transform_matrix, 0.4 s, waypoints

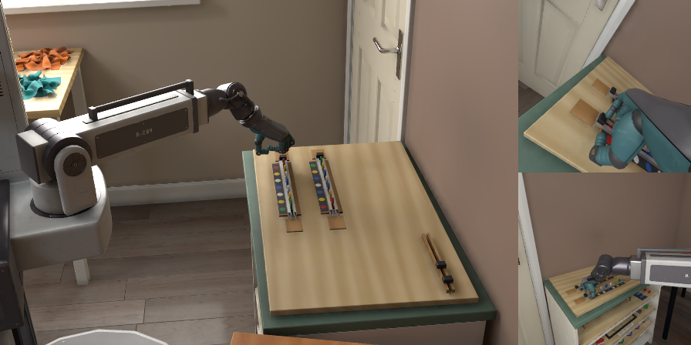R 623 192 824, 2 4 -100, 97 -24 1, 14, tips 17 25 104, 18 70 106, 6 36 86, -9 31 78, -19 32 70. Base. Camera 101 -1509 1793, 23 84 -50, 96 -29 -3
matrix: 0.242 0.970 0.019 0.623 0.969 -0.243 0.037 0.192 0.041 0.009 -0.999 0.824; gripper: 0.014; thumb: 0.017 0.025 0.104; index: 0.018 0.070 0.106; middle: 0.006 0.036 0.086; ring: -0.009 0.031 0.078; little: -0.019 0.032 0.070
base: 0.000 0.000 0.000

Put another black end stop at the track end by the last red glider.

matrix: 0.242 0.970 0.019 0.632 0.969 -0.242 0.037 0.164 0.041 0.010 -0.999 0.844; index: 0.017 0.071 0.106; middle: 0.006 0.036 0.087; ring: -0.009 0.031 0.077; little: -0.018 0.032 0.070
